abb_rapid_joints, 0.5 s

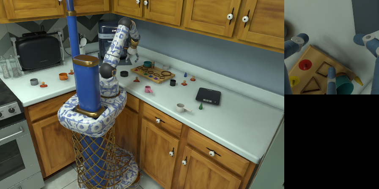R joints 9 32 16 94 14 40 2, 609 103 108, 24 31 -92, 97 -17 19, 88, tips 0 -53 147, 44 26 147, -45 26 147. Torso joints 580. Base. Camera -1049 -700 795, 81 32 -50, 40 -92 4
MoveAbsJ [9.0,31.8,16.2,94.4,13.6,40.3,2.4], vmax, fine, tool0;
g_MoveTo 88.4;
Set_thumb [0.0,-53.2,146.9];
Set_index [44.4,25.7,146.9];
Set_middle [-45.0,26.1,146.9];
Set_torso [579.5];
Set_base [0.0,0.0,0.0];

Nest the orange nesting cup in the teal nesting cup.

MoveAbsJ [-4.5,21.9,14.3,111.0,12.3,30.6,19.7], vmax, fine, tool0;
g_MoveTo 89.7;
Set_thumb [0.0,-53.1,147.3];
Set_index [45.0,26.5,146.9];
Set_middle [-46.1,26.6,146.9];
